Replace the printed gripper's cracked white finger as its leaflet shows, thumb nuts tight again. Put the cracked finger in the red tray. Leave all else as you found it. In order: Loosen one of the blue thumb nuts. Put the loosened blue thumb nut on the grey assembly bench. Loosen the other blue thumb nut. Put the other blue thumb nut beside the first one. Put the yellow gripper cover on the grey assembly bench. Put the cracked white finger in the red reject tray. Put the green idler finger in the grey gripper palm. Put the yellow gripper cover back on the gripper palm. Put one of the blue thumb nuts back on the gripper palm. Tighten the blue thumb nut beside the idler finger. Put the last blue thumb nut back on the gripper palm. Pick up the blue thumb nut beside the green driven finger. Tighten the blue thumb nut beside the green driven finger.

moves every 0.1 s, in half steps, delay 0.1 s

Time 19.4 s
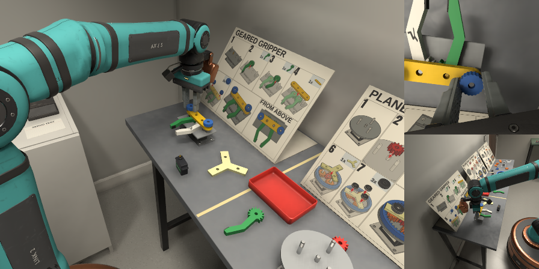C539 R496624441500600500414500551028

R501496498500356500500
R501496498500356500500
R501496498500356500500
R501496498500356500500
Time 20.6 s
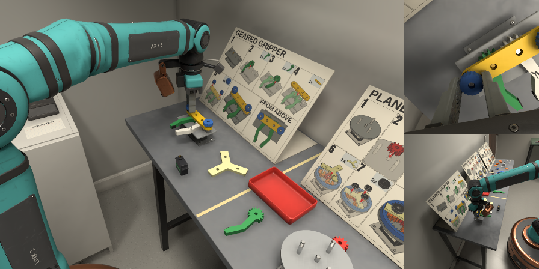C539 R496624441500600500532500405028

R501496498500422500500
hold
hold
hold
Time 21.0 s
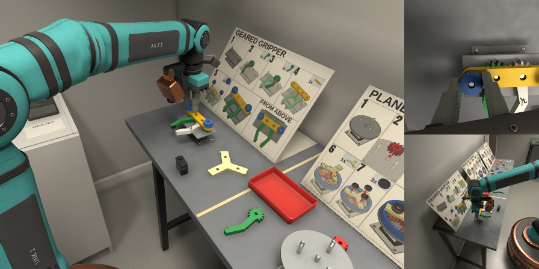C539 R496624441500600500570500428028

hold
R499498497500500500500
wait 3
R499498497500500500512
hold
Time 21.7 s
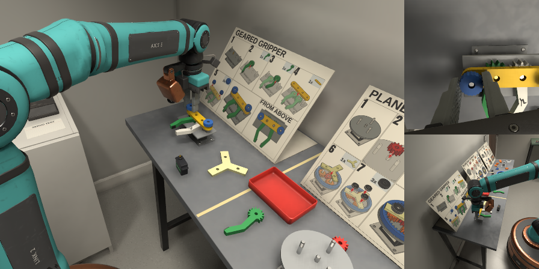C539 R496624441500600499570499429037

hold
hold
R498496499500504500500
R500496500502536501500
R500496500503580499500
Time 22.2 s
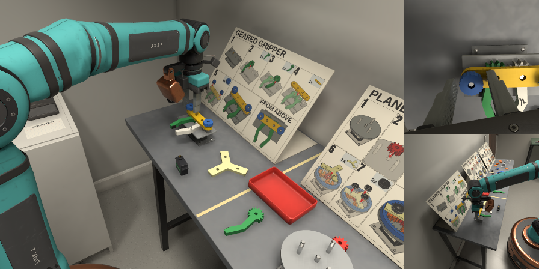C539 R496624441500600499569499428040

R501496498501616498500
R499496497500636500500
R499498497500642500500
R501498498500646500500
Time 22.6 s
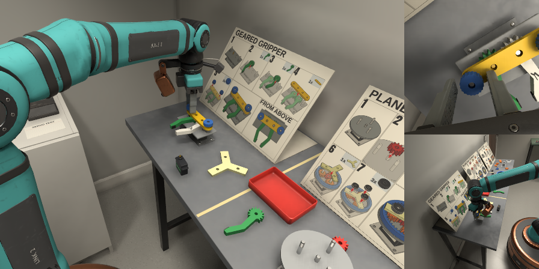C539 R496623441500600500505500400040

R499498497500646500500
R499498497501646498500
R499498497501646498500
R498498499501646498500
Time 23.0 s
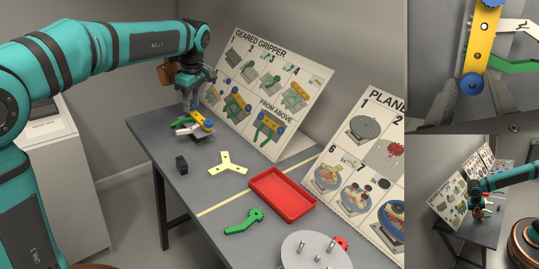C539 R496623441500600499430500429040

R498496499503646499500
R498498499503646499500
R499496497501646498500
R499498497500646500500
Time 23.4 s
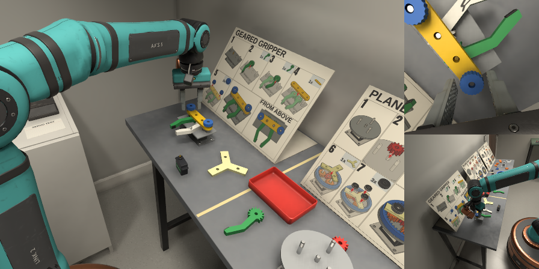C539 R496623441500600500400500503040

R499498497500646500500
R499498497500646500500
R499498497500646500500
R498496499501646498500
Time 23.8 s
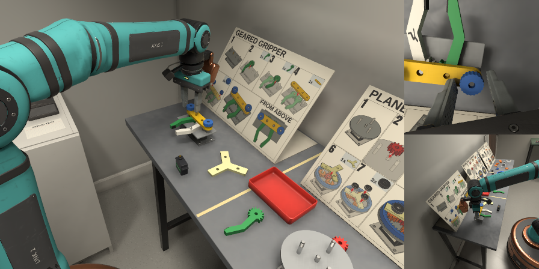C539 R496623441500600500434500575040

R498498499501646498500
R498498499501646498500
R499498497500646500500
R501498498500646500500
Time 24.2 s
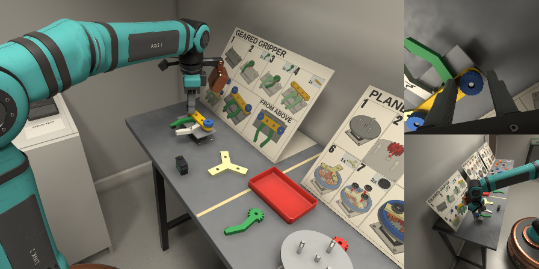C539 R496623441500600500500500600040

R501496498500648500500
R499496497500648500500
R499496497500646500500
R498498499500646500500
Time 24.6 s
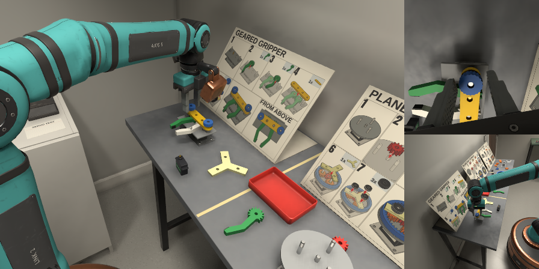C539 R496623441500600500574500568040

R498498499500646500500
R498498499500644500500
R499498497500614500500
R499498497500568500500
